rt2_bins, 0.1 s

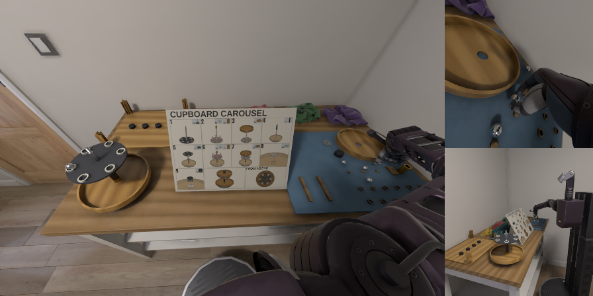R 170 -782 38, 1 0 -100, -13 -99 0, 6, tips 13 26 104, 13 53 105, 6 37 57, -8 34 51, -17 33 47. Base. Head -26 47. Camera 121 -40 527, 61 -30 -73, -45 -90 0

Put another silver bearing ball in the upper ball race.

0 131 141 140 127 123 138 255 128 128 128 128 128 128 128 128 128 128 128 128 128 128 128 128 128 128 128 128
